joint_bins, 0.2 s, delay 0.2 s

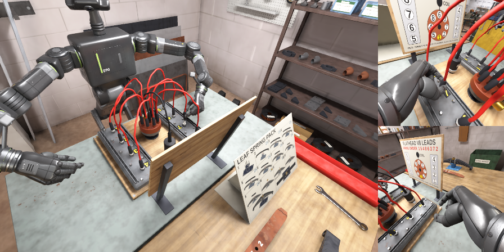R joints 82 49 -59 42 120 -83 -14, 582 -367 261, -22 66 -72, 94 33 1, 14, tips 15 27 125, 15 68 125, 6 43 74, -10 41 66, -21 39 59. L joints 74 58 -84 90 126 -38 3, 515 169 145, -23 -69 -69, -94 34 -2, 2, tips 15 -34 123, 16 -59 124, 7 -45 63, -10 -42 56, -22 -41 51. Torso joints 325. Base. Camera 1071 -338 764, -52 51 -68, 66 75 5

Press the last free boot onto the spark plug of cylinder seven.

128 128 128 128 128 128 128 36 128 128 128 128 128 128 128 128 128 128 128 128 128 128 128 124 128 129 127 129 130 124 0 128 128 128 128 128 128 128 128 128 128 128 128 128 128 128 128 128 128 128
